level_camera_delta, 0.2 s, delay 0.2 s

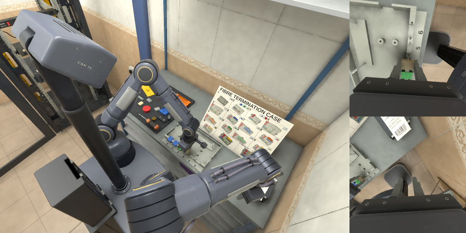R 245 652 202, 0 100 0, 28 0 -96, 26. L 88 860 490, -1 100 0, -67 0 -74, 33. Base. Camera 902, 2 76 65, 100 -2 0

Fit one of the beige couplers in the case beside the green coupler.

R500500500500500500500 L500510500500500500490 B500500500
